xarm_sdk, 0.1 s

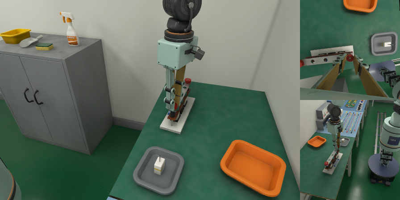R 478 -573 135, 0 0 -100, -93 36 0, 30. Base. Camera -114 -667 543, 79 25 -56, 30 -95 0
arm.set_servo_cartesian([478.4, -573.0, 134.7, -179.8, 0.0, -111.2])
arm.set_gripper_position(144)
base.move(0.0, 0.0, 0.0)

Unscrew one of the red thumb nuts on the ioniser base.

arm.set_servo_cartesian([479.3, -573.9, 134.6, -179.8, 0.0, -91.1])
arm.set_gripper_position(1)
base.move(-0.2, 0.0, 0.0)
